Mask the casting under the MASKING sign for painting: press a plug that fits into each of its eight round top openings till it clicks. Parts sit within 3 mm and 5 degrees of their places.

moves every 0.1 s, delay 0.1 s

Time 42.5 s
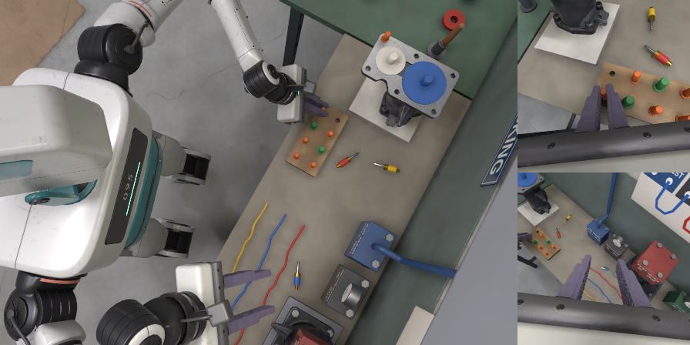C583 R505684222560580506510500401046e451666154 L544776323562579496494500400011e468722392

L501477500
L501463501500499500500
L503453502500498501500
L505450502501497501500e516487495
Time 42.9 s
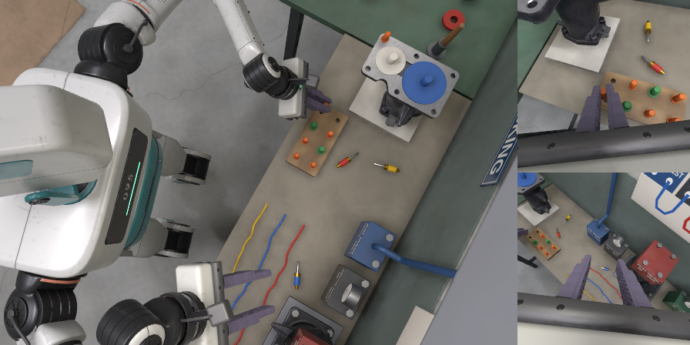C583 R505684222560580506510500401046e451666154 L544763323562579497495500400011e469719393

L509450503501497500500
L513450505500497500500
L517452508500498500500
L522454510500498500500
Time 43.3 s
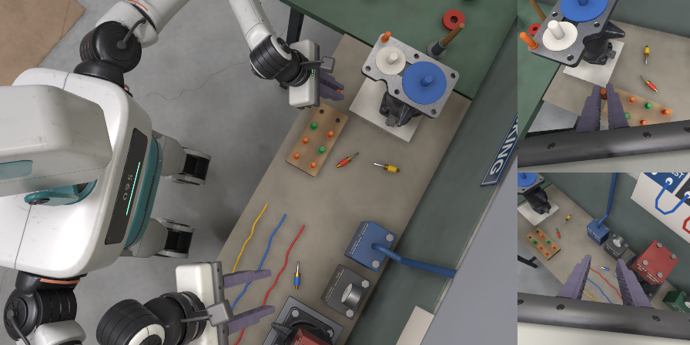C583 R505684222560580506510500401046e451666154 L549741325561579499499500400011e476713390

L528458512500497499500
L533463514500497499500
L538470516500497499500
L542477518
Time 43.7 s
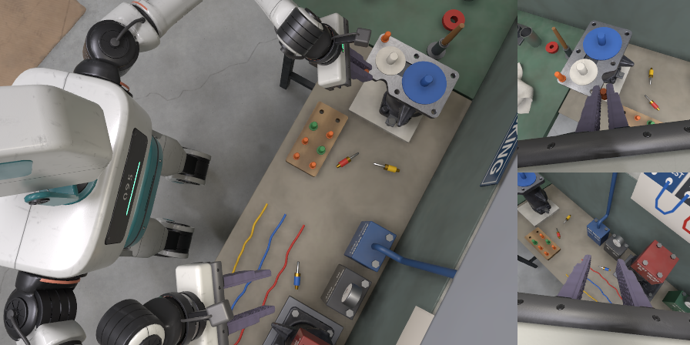C583 R505684222560580506510500401046e451666154 L562723331561579502503500400011e484709385

L545487520500498499500
L547497521500497499500
L546507520501497499500
L542517518501497499500
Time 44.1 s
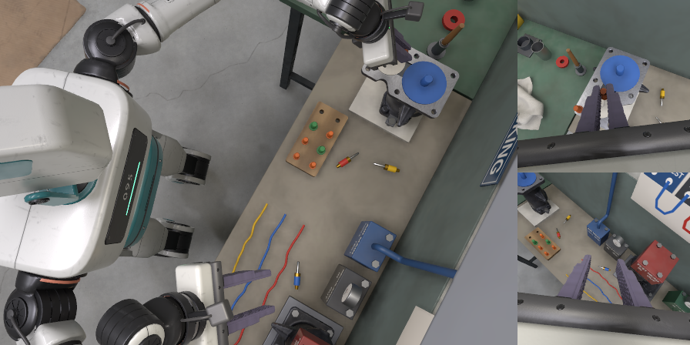C583 R505684222560580506510500401046e451666154 L581719339560580503506499400011e491706379

L531522514
L517521508
L506514504500499498500
L501507501500499499500
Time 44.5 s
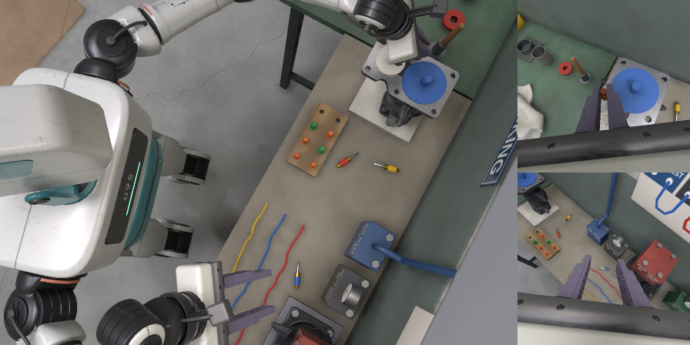C583 R505684222560580506510500401046e451666154 L592727344561579505509500400011e493707375

hold
hold
hold
L500502500
L500505500
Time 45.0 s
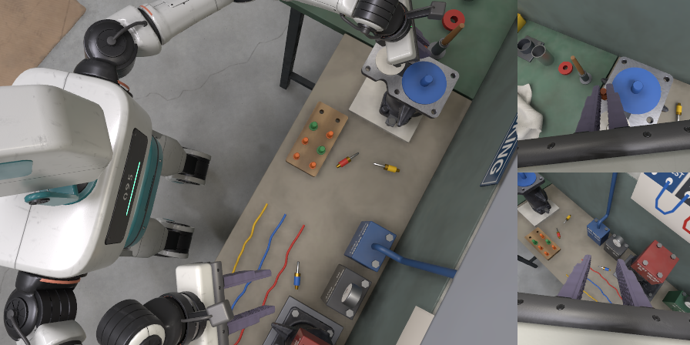C583 R505684222560580506510500401046e451666154 L592728345561579506509500400011e493708375

L500507500
L500508500
L500509501
L500511500500500501500
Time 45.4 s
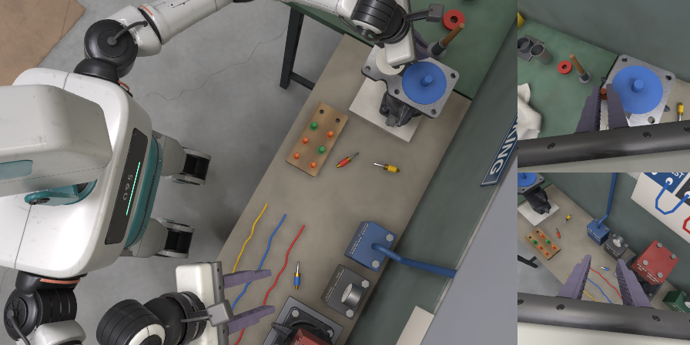C583 R505684222560580506510500401046e451666154 L592731345561579506509500400011e492709376

L500515501500500502500
L499518501501500503500
L499521501501500504500
L499520501
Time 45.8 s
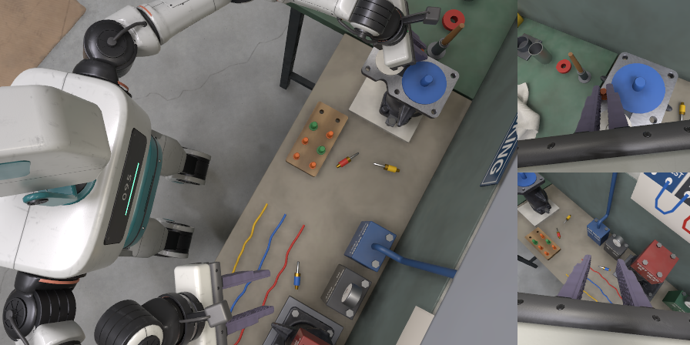C583 R505683222560580506510500401046e451666153 L592733345562578506509500400011e492710376

L499521501
hold
L499515501
L500509500500500503500
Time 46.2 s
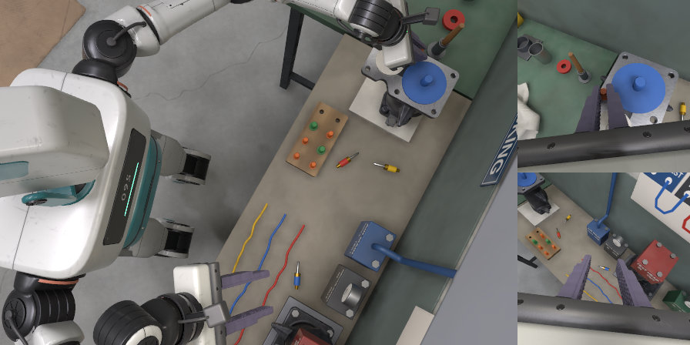C583 R504683222560580506510500401046e451666153 L592733345562578506509500400011e492711376

L500504500500500501500
L500499500
L500498500500500500500
hold
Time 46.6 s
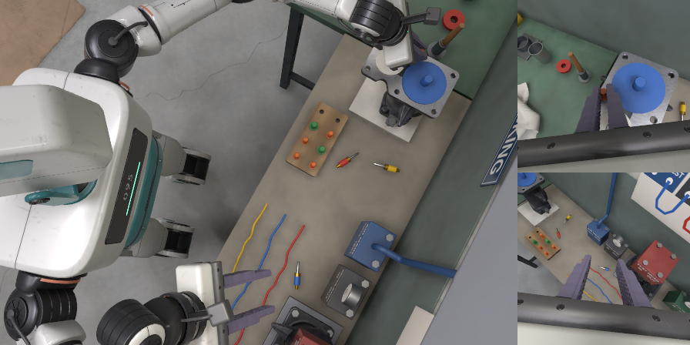C583 R505684222560580506510500401046e451666154 L592733345561579506509500400011e492710376

hold
L500500500500500500517
L500501500
hold
hold
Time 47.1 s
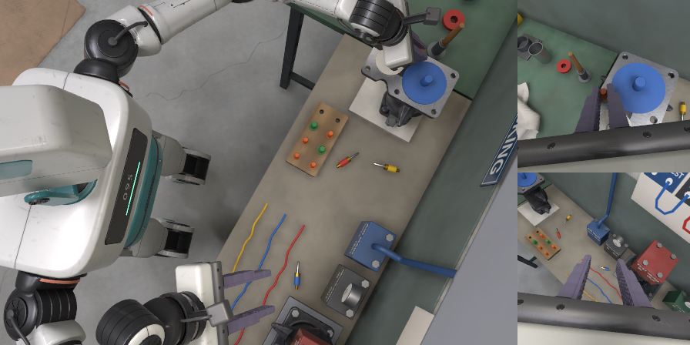C583 R505683222560580506510500401046e451666154 L592733345562579506509500400024e492710376

L500500500
L499499500
hold
L500497500
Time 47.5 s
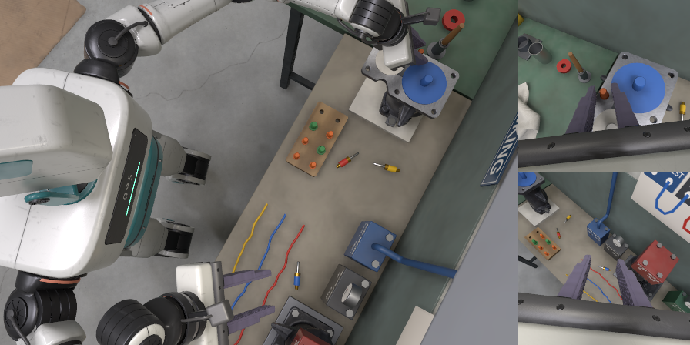C583 R505684222560580506510500401046e451666154 L592733344562579506509500400028e492710376

L500492500
L500485499
L497479497
L492477493500501500500
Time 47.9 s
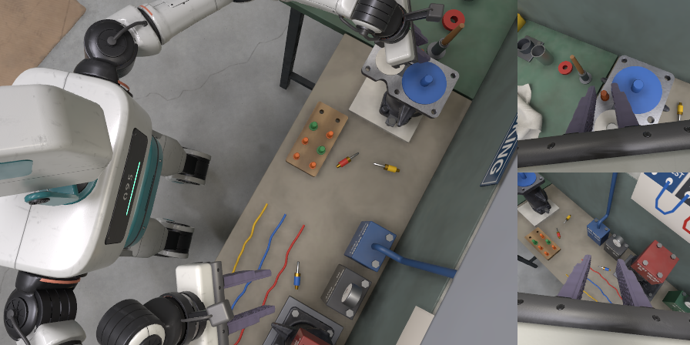C583 R505684222560580506510500401046e451666154 L592728344561579506509500400028e493709376

L480482483500503500500
L469489473500504499500
L463499468500505499500
L462507467500505500500
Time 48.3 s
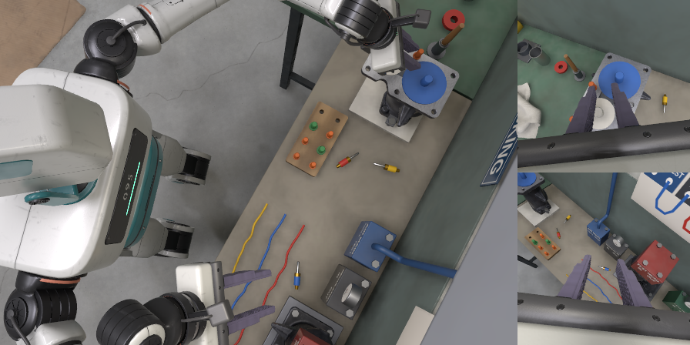C583 R505684222560580506510500401046e451666154 L582721335563578503504500400028e492707377

L462514468499505500500
L463519468499505500500
L465525470500505501500
L467530472500505501500
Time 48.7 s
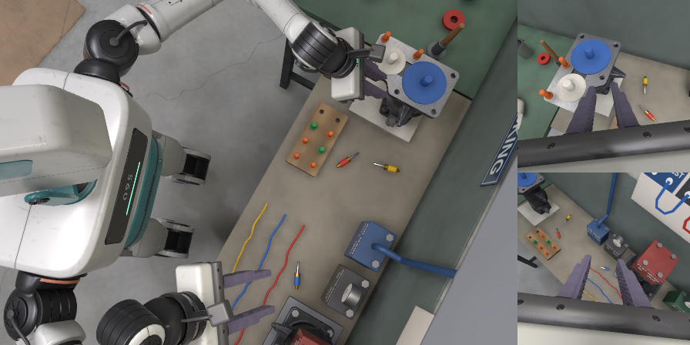C583 R505684222560580506510500401046e451666154 L566728321564577498497500400028e489711379

L470536475500505500500
L474540478500505500500
L479544482500505500500
L484547486499505500500
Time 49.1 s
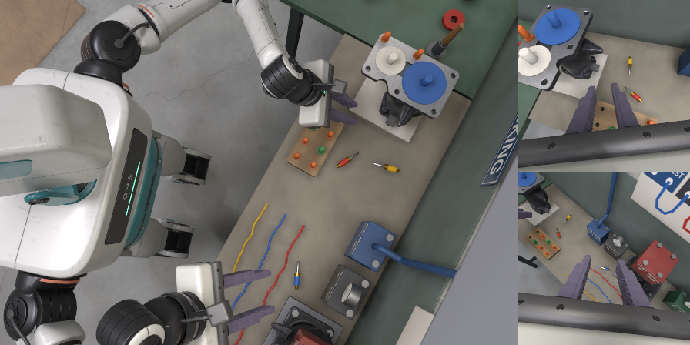C583 R505684222560580506510500401046e451666154 L553744311564577494490500401028e485718380

L489549490499505500500
L493549494500505500500
L496544497500504500500
L498536499500503500500
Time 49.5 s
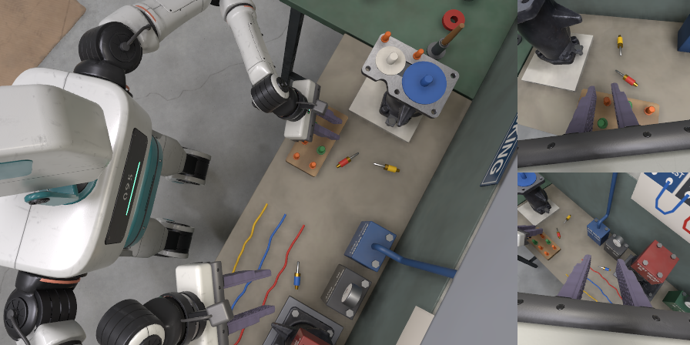C583 R505684222560580506510500401046e451666154 L549765307563577489483500402028e479725383

L499526499
L500518500
L500509500
L500503500
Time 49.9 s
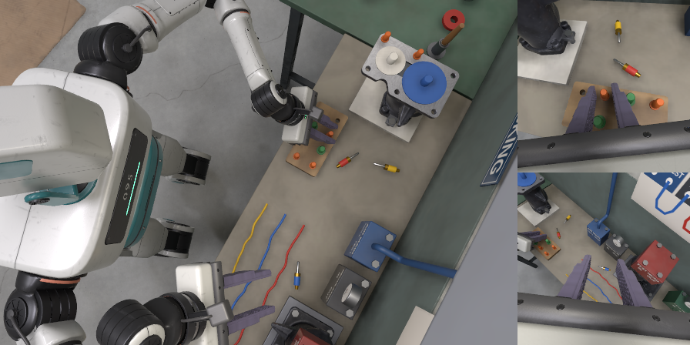C583 R505684222560580506510500401046e451666154 L549775307563577488481500402028e475729383

hold
hold
L500500500500500500472
hold
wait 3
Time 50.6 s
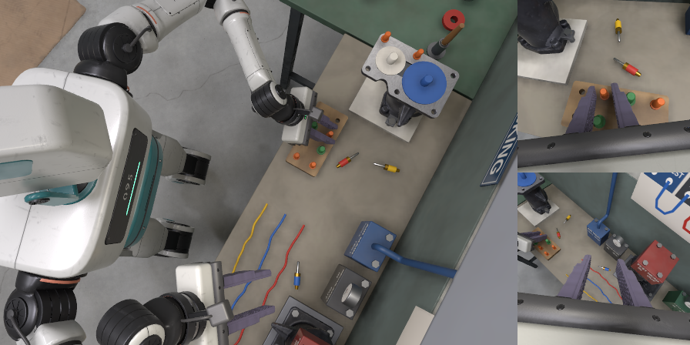C583 R505684222560580506510500401046e451666154 L549776307563577488481500402023e475729383

hold
L500498500
L500492500
L500484500
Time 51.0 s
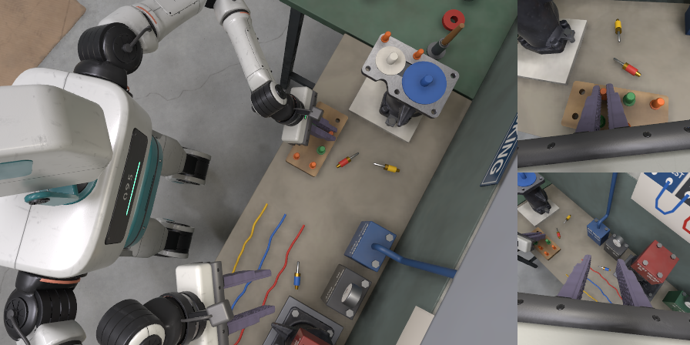C583 R505684222560580506510500401046e451666154 L549775307563577488481500402011e475729383

L502471501500499500500
L504458502500498500500
L507452503500497500500e516484495
L512451505500497500500e518483492
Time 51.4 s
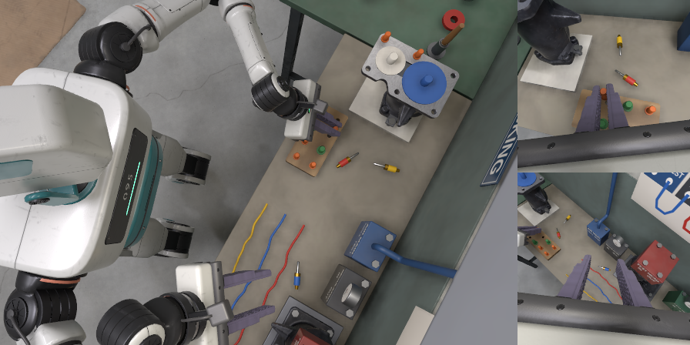C583 R505684222560580506510500401046e451666154 L550760307563577489483500401011e478725383

L518453507500497500500e517484492
L523455509500497500500e517484490
L529458511500497500500e517484489
L532461513500497500500
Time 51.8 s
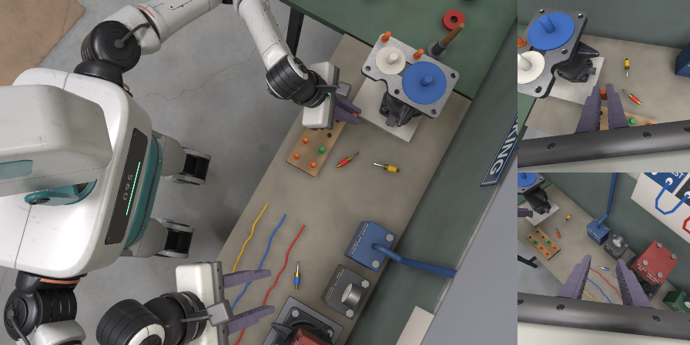C583 R505683222560580506510500401046e451666154 L558740311564577492487500401011e486718380

L536465515500496500500
L539469515500496499500
L542474517500497499500
L544478518500497499500
